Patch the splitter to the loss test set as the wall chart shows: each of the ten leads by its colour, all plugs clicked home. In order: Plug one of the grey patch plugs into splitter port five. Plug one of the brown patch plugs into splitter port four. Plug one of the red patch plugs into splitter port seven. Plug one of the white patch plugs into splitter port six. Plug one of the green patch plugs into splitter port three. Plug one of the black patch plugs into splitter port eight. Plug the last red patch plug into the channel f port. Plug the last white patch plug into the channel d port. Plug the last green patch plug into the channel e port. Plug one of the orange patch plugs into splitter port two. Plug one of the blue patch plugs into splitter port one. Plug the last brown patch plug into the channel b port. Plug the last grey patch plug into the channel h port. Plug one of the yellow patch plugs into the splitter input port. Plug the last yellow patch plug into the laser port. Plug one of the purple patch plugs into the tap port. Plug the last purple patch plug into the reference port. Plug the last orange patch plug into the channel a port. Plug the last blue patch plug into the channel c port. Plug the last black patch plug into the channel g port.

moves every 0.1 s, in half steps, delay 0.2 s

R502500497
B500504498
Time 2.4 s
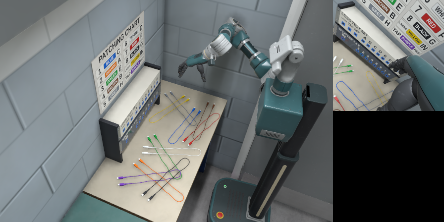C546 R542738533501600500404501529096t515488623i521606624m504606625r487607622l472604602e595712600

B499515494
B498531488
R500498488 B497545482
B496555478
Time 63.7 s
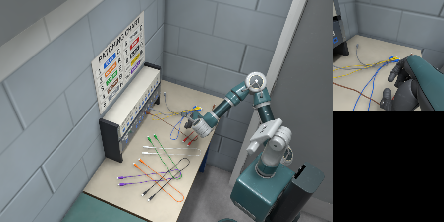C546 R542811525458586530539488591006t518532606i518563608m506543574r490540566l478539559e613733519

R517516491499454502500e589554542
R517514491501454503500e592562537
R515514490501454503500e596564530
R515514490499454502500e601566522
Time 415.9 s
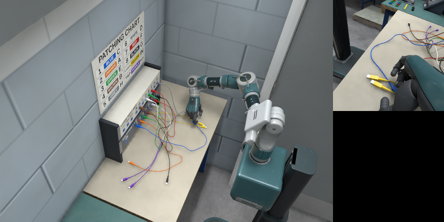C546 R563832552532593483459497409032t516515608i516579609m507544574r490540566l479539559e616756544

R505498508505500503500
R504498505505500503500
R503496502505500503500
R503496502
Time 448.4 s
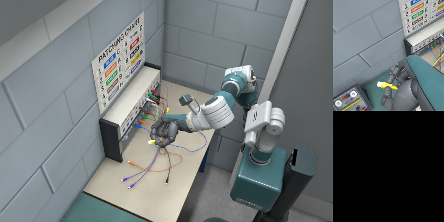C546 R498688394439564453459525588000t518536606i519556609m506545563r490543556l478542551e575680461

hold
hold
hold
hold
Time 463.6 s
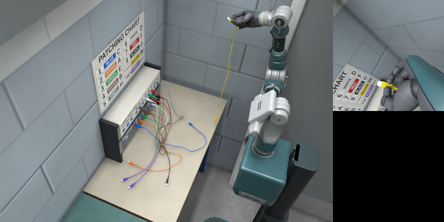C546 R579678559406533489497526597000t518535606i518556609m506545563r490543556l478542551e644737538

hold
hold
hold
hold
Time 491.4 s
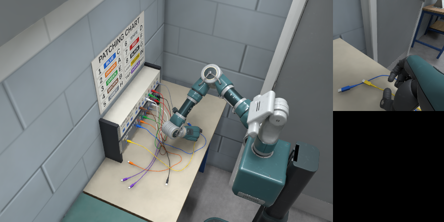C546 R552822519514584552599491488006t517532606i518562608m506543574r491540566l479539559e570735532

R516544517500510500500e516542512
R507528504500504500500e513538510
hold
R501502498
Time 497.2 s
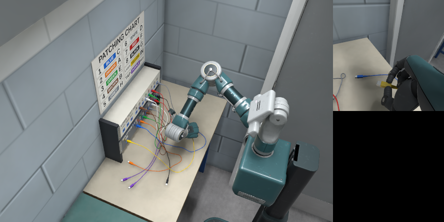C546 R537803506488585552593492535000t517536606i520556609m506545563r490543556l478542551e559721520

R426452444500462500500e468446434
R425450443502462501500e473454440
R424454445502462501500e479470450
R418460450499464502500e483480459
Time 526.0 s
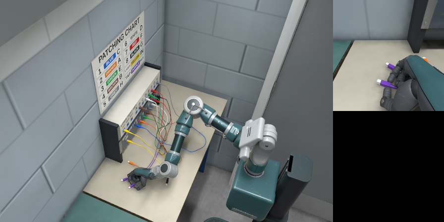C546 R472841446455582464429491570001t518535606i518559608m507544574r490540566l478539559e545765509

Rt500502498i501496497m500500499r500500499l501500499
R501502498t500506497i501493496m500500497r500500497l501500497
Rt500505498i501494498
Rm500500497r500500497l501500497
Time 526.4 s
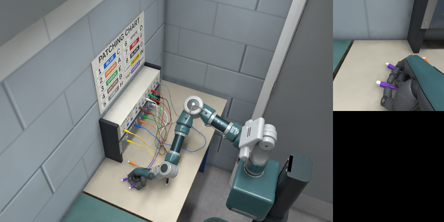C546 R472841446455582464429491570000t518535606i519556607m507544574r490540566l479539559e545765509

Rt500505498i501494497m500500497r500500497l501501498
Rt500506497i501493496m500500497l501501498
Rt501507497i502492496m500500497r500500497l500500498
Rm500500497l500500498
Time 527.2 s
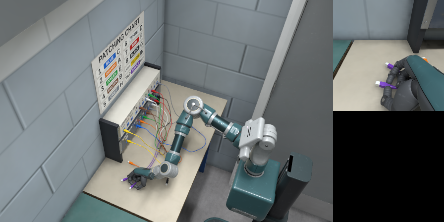C546 R473841446455582464429491570000t518536606i520555608m507544566r490540559l479540553e545765509

R502482497t501512494i501488493l500501499
R509464496500504500500t501508496i502492495
R531458495501512498500t500507497i500493496m500500499r500501499l500501499
R563464492500526496500r500502499
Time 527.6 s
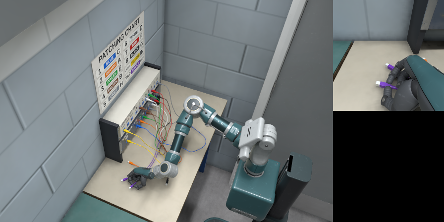C546 R472840446455582464429491570000t518536606i520555608m507545563r490541557l479541551e546764510

R588476490501536494500i500492496
R596482495501542491500t502509496i502491495e484486469
R595482501501546491500t502510495i502489494
R593480509500548493500t502512494i502488493
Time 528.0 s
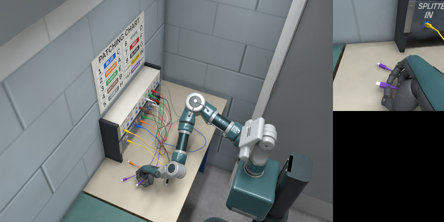C546 R487832445451583474444493583000t517536606i519555609m507545562r490543556l478542550e545758506

R588480516498548492500t502513493i502487492
R584480520498546492500t502515492i501486491e494482480
R577476523495546492500e502454478
R571470526492548493500i503486490e512438484
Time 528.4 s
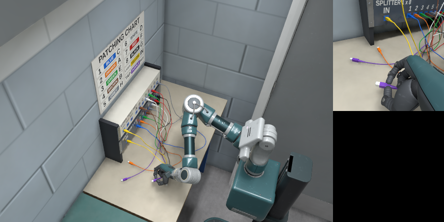C546 R503828448449585488471496596000t517536607i519555609m507545562r490543556l478542550e543758503

R560462529486544496500e531430503
R541452532477540500500e554424526
R523440532469534505500e576434553
R504432533464528509500e587462573
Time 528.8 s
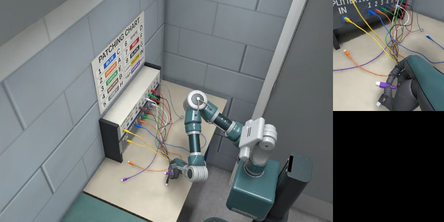C546 R518822454451587499503503600000t517536607i519555609m507545562r490543556l478542550e545746501

R491432530462522512500t502512493i502488492e587488581
R486434527461520514500t501508495i501492494e583502576
R487442522468516514500t501507496i501493495
R491456515478512510500t501506497i501493496
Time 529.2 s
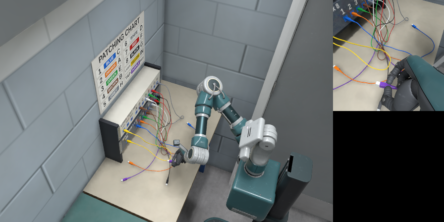C546 R519807462443581487525532592000t517536606i519555609m507545562r490543556l478542550e567737518

R495474509487508506500
R497488501
hold
hold
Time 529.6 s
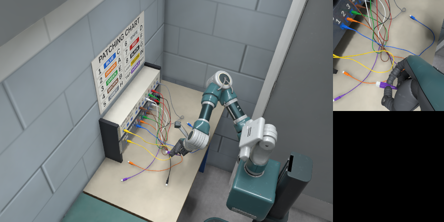C546 R517799465437575480529546584000t517536606i519555608m507545562r490543556l478542550e573738523

R501500498
hold
R500496500496500502500
R496490502488502504500
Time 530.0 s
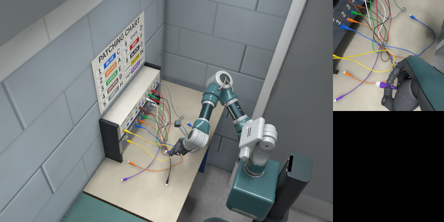C546 R517798465437575480529547583000t517536606i519555609m507545562r490543556l478542550e574738523

R493480508479504508500
R487472513469504512500
R485466514463506515500
R483464516462506517500
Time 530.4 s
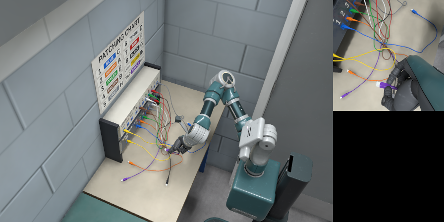C546 R515794467432567471528560575000t517536606i519555609m507545562r490543556l478542550e581742529

R478464517461506518500
R470468519458506519500e559542533
R460474523458504519500e552540527
R452480525460504520500t502508496i502492495e539548524
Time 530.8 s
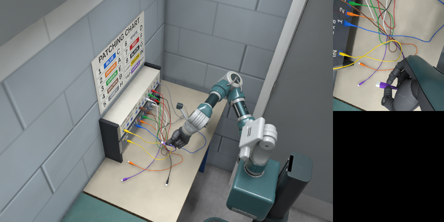C546 R509786470423547458522582552000t517536606i519555609m507545562r490543556l478542550e592750537

R447484526460504520500t502509495i502491494e530550520
R442488530458504519500t502511494i502489493e526546516
R436492541462504517500t502512494i502488493
R427504552470502515500t501514493i501487492
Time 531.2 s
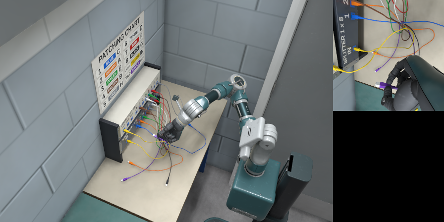C546 R499782475417525450512595528000t517536606i519555609m507545562r490543556l478542550e598757540

R422514556479500511500t502515492i500486491
R427520552490500505500
R439518543496500502500
R456514530i503485490
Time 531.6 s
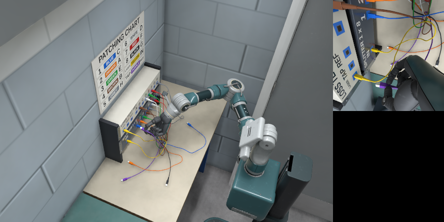C546 R482784488415507448504600508000t517536606i519555609m507545562r490543556l478542550e596766542

R475508518t503514492i503486491
R490504505t502512493i502488492
R498500499t502508496i502492495
R502498497500502500500
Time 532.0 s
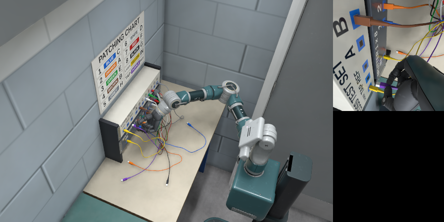C546 R475786493415506448503600507000t517536606i519555609m507545562r490543556l478542550e592768541

R502498497t501507497
hold
hold
R493502500496498491500
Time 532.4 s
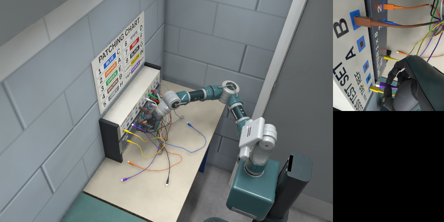C546 R475786493414506449503600507000t517536606i520555609m507545562r490543556l478542550e592768541

R485506502493496481500
R480506502493496481500
R481502500494496487500e473492491
R491498499497498493500
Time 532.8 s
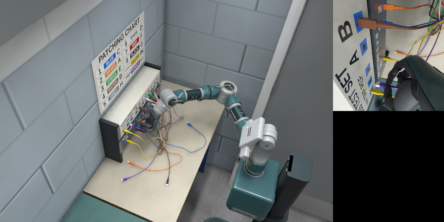C546 R473787494416512447511599504000t517536607i520555609m507545562r490543556l478542550e589768540

R498498499499500497500
hold
hold
R498500499
R497500501
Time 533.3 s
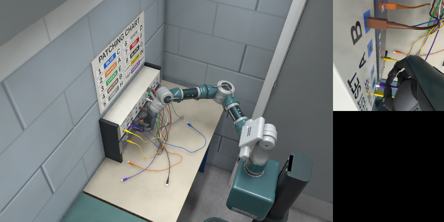C546 R471787494417514445516599502000t517536607i520555609m507545562r490543556l478542550e585766539

R497500501
R497498501
R496498500
hold
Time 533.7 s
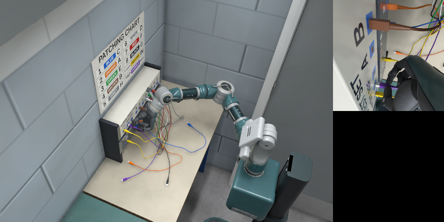C546 R470788495417514445516599502000t517536607i520555609m507545562r490543556l478542550e585767539

R497500498
Rt502509496i501491495
Rt502511495i501490494
Rt502512494i501489493
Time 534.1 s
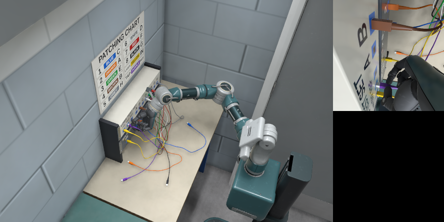C546 R470787495417514445516599502000t517536607i520555609m507545562r490543556l478542550e584767538

Rt502515491i500486490m500500501l500500501
R498498499t504522486i502480485r500500501
R498498499499500497500t505523485i505479483
R496496500498500496500
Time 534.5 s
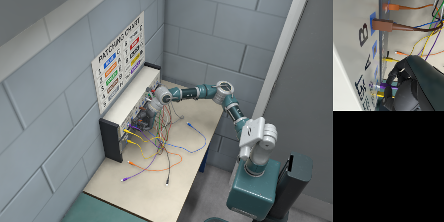C546 R469787495417514446516599502000t516536607i519555609m507545563r490543556l478542551e584767538

R495496501498500496500r500500499
R495498501499500497500
R492498502499500497500
R492496502
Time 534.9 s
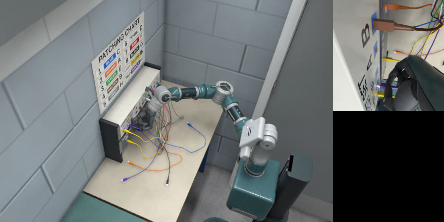C546 R469787495418516445518598500000t516536607i519555609m507545563r490543556l478542551e583766538

R490496501499500497500
R489496503
R489498503
R489498503
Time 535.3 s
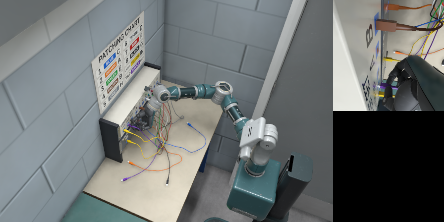C546 R468787495418517445521598500000t515536606i519555609m507545563r490543556l478542551e581766537

R489496503
hold
R496496500
hold
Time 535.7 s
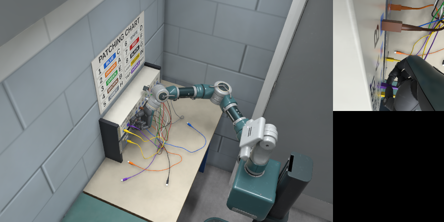C546 R467787496418517445521598500000t515537606i519555609m507545563r490543556l478542551e581766537

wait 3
R497496498
R498496499
R502498497
R503498495500500500500
hold
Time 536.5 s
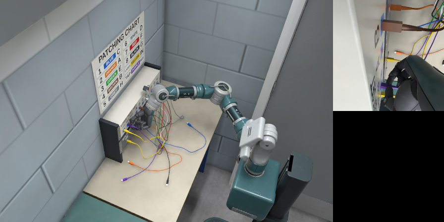C546 R467787496418517445521598500000t515537606i519555609m507545563r490543556l478542551e581766537

Rt505519488i504481486m500500499l500500499
Rt504515492i503485490m500501498r500501499
Rt504512494i502487492
Rt503510495i502489493
R502498497t501504498i501496498m500499501r500499500
Rt499500500i499500500
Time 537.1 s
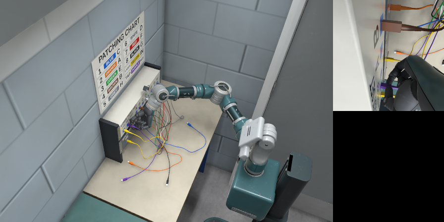C546 R468787496418517445521598500000t515536606i519555609m507546562r490544555l478542550e581766537

Rt499498500i499502500
Rt499497500i499502500
Rt500497500i500502499
Rt500494501i499507499m500500502r500499502l500500501
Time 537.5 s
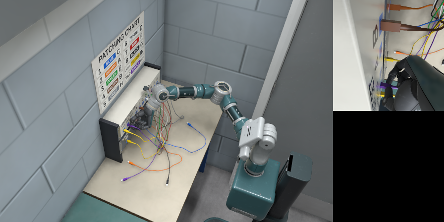C546 R468787496418517445521598500000t515536606i519556610m507545562r490543555l477542550e581766537

Rt501496500i499507499m500499506r500498506l501497503
Rt502499500i499504499m500498507r500499505l501499504
Rm500499507r500498504l501498506
Rm499500506r500499505
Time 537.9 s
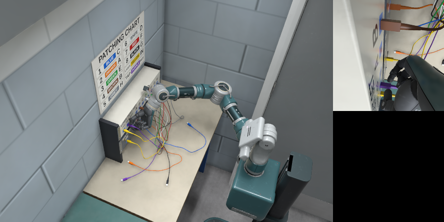C546 R468787496418517445521598500009t516530607i518563609m507544566r490541559l478540552e581766537

Rl500500503
R502500497r500501503l500500502
R512500491r500500502
R526498488l501500501
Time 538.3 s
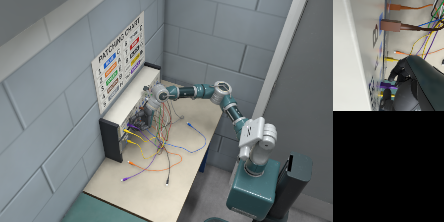C546 R468787496418517445521598500007t517531606i518563608m506543573r490540564l478539557e581766537

R545498483l501500501
R560498482503500499500m500500501
R566496484509498496500
R562492486519496493500
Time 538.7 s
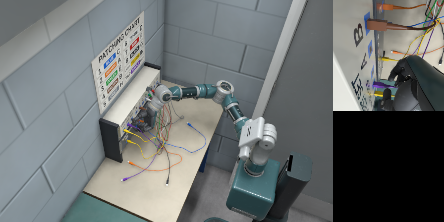C546 R473787494418517445521598500007t517531606i518563608m506543573r490540566l479539559e585766539

R550490483526494488500
R536490482527494486500
R529492483526494488500
R527492486525494489500e494470491
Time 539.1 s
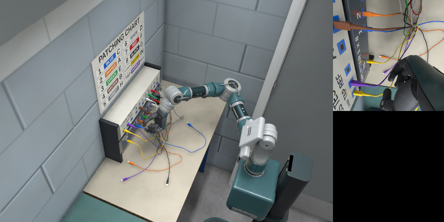C546 R486786491421527446525596512007t517531606i518563608m506543574r490540566l479539559e593763540

R522492487520496491500e495474492
R515494490513498494500
hold
hold
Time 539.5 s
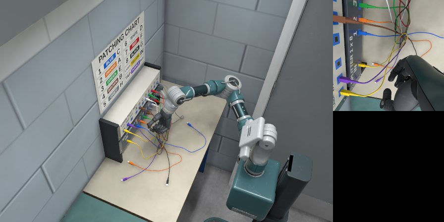C546 R492785489426544449532590530007t517531606i518563608m506543574r490540566l479539559e591756538

hold
R510498487505496496500t500501499i500498499
R519498476511492493500t501504498i501496498m500501498r500501498l500500499
R517500468520488491500t500501499i500498499m500501500r500501500l500500501
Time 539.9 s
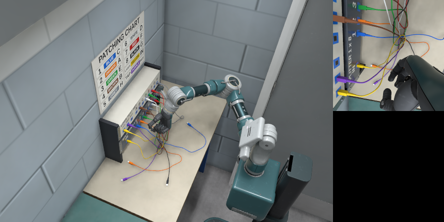C546 R492785489426545450533589532007t517531606i518563608m506543574r490540566l479539559e591756538

R509504466526486488500t500499501i500500501l500500501
R503506464529482487500r500500501
R503506464532480489500t500499501m500500501
R506506464533480492500
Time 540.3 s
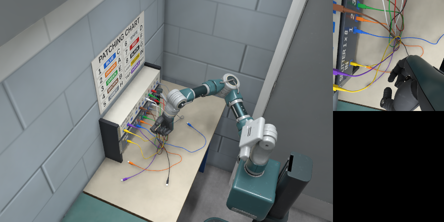C546 R495786483434556451536582545005t517533605i518561607m506544573r490541566l479539560e586752536

R507506462535480493500
R504508463535478496500e464466467
R501510463536476498500
R500512465534476502500
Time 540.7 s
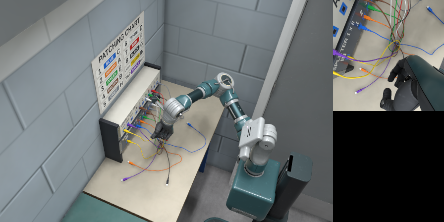C546 R497788476446573458531563571006t517532606i518562608m506544574r490541566l479539560e575744528

R497516463535476505500
R491520464534474506500
R486524466533472508500
R479532466532470510500
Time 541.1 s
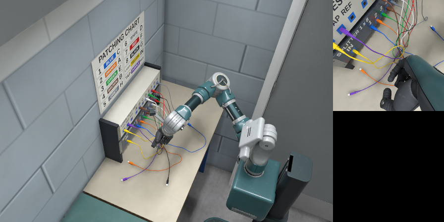C546 R496791470451581467518546587006t517532606i518562608m506544574r490541566l479539560e570740523

R473538467530468511500
R466542468529466513500
R462546470527466517500
R458552470525466517500
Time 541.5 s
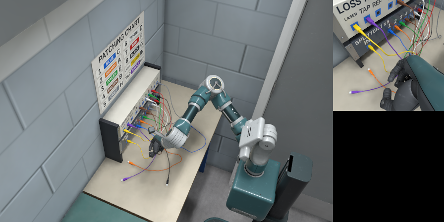C546 R492798463452585476494524597006t517532606i518562608m506544574r490541566l479539560e562739516

R456560473524466519500
R449572481521468520500e464536483
R442582491517470518500
R446586500511480513500
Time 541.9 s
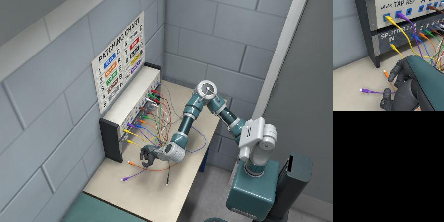C546 R481811457447582479465501594006t517532606i518562608m506544574r490541566l479539560e552746510

R456584506505488508500
R474568508
R491548504
R498524499
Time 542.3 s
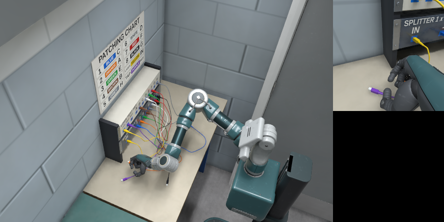C546 R470829458444580478453491588006t517532606i518562608m506544574r490541566l479539560e547757509

hold
R500500500
hold
hold
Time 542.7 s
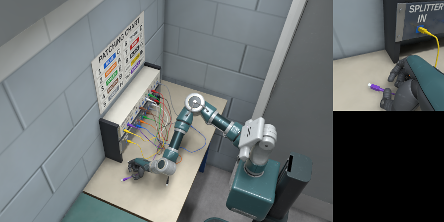C546 R470833458444580477453491588006t517532606i518562608m506544574r490541566l479539560e546759508

hold
R481514489499502502500
R464528478499504502500
R466536479499504502500
R481532489
